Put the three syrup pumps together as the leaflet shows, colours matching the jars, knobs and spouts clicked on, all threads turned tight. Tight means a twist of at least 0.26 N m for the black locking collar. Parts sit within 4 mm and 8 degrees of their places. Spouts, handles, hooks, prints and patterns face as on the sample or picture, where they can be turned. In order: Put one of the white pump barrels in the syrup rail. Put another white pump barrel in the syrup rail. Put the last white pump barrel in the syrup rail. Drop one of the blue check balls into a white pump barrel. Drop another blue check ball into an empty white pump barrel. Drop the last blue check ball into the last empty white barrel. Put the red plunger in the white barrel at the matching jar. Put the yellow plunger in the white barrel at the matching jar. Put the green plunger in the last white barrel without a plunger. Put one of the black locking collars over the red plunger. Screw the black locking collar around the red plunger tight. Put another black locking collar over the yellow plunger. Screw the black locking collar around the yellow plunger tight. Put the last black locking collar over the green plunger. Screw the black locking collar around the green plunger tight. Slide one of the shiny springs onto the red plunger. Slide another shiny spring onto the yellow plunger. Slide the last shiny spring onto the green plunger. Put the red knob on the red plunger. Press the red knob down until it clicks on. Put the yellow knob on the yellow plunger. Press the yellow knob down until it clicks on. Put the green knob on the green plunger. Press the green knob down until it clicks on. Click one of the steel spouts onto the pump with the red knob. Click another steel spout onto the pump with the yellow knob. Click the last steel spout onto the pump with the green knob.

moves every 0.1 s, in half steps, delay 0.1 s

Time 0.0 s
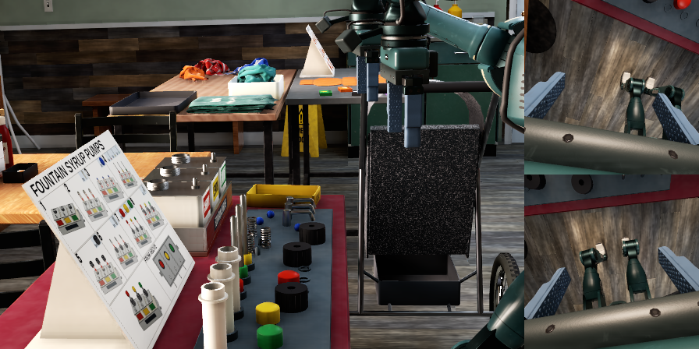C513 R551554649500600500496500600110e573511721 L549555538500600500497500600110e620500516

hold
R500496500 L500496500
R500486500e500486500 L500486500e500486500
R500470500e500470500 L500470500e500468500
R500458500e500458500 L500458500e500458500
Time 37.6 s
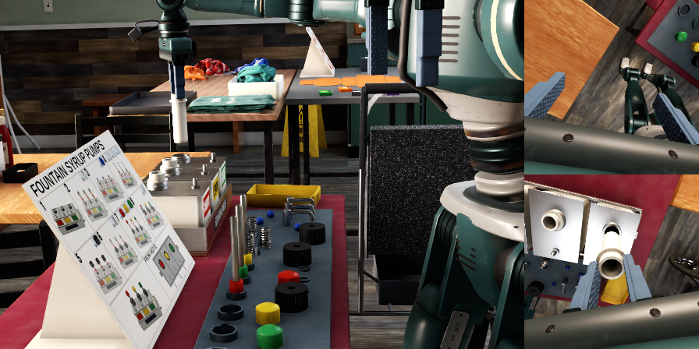C513 R451558700500600500465500594029e525509686 L534524464500600501475499597110e604479438

hold
R500502500
R498516501500498500500
R498530501499498503500
R498536501
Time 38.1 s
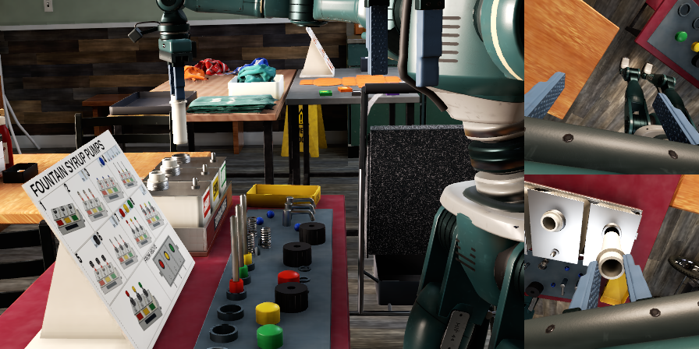C513 R451560700500600500464500593029e525510686 L534524464500600501475499597110e604479438

R500534500
R500530500
R500524500
R500512500
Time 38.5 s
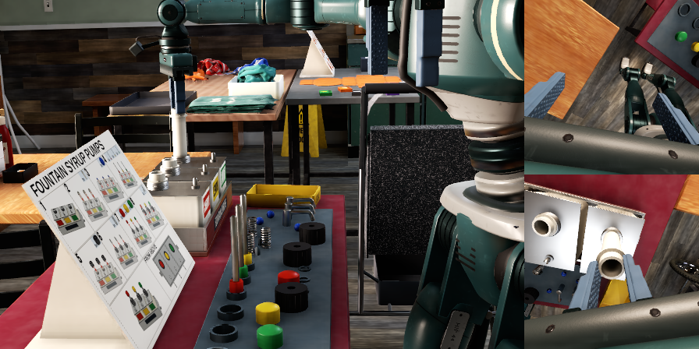C513 R451567700499600499464500593029e526512686 L534524464500600501475499597110e604479438

R500504500
hold
hold
R500502500500506500500
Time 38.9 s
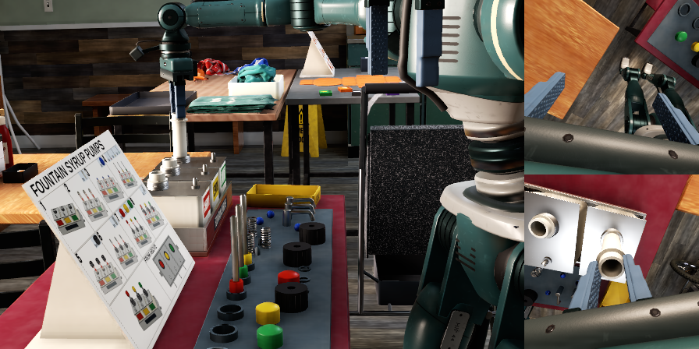C513 R451569700499600499464500593029e526512686 L534524464500600501475499597110e604479438

R500504500500514500500
R501508502500524500500
R501516502500530500500e500496500
R500540500500534500500
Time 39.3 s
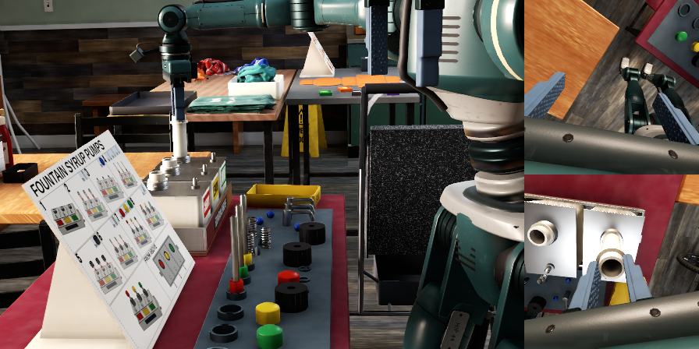C513 R451571700499600500480500598029e526512686 L534524464500600501475500597110e604479438

R500562500500534500500
R498570501500532500500
R500562500500528500500
R500542500500518500500
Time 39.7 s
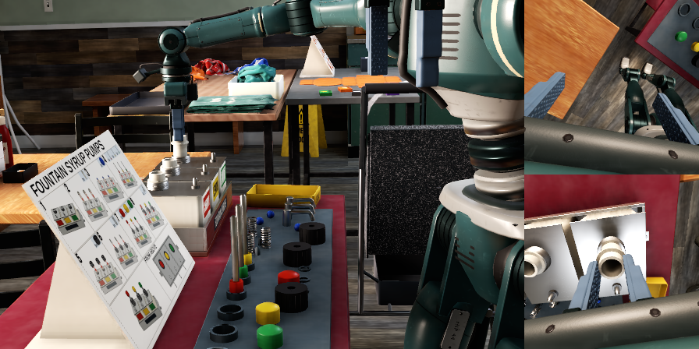C513 R451585700500600500505500600029e523515685 L534524464500600501475499597110e604478438

R500524500501508502500
R500510500
hold
R500500500
